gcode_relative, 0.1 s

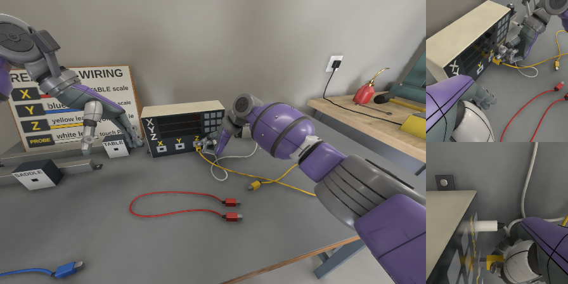R 636 151 58, 13 95 -27, -22 -24 -95, 0, tips 18 55 121, 22 77 128, 5 40 64, -10 37 58. L 439 286 174, -49 -36 -79, -87 25 42, 96, tips 15 12 123, 21 -106 124, 4 -106 125, -13 -107 122. Base. Camera 205 16 380, 80 15 -58, 19 -98 0

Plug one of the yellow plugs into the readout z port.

T1 G91 G1 X2.3 Y1.5 Z0.5
